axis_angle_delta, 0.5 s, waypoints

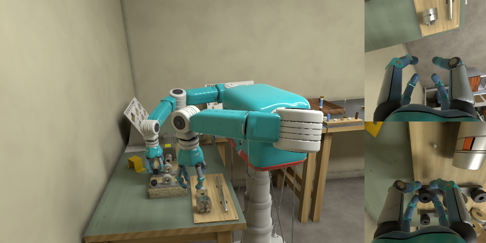R 520 -8 68, 0 0 -100, -60 80 1, 31, tips 0 -19 122, 21 0 123, 0 25 124, -27 0 124. L 404 339 205, 0 0 -100, -91 -41 0, 42, tips 0 27 123, 28 0 123, 0 -27 123, -28 0 123. Base. Camera 501 958 634, -12 -93 -33, -98 16 -8

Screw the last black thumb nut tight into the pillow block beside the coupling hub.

right position: 1.1 2.8 0.0; rotation: -0.66 -0.31 -0.68 0.3; gripper: 2.6; thumb: 0.0 -0.1 0.1; index: 0.0 0.0 0.0; middle: 0.0 -0.8 -0.3; ring: 0.6 0.0 -0.1
left position: 0.0 0.0 0.0; thumb: 0.0 0.0 0.0; index: 0.0 0.0 0.0; middle: 0.0 0.0 0.0; ring: 0.0 0.0 0.0
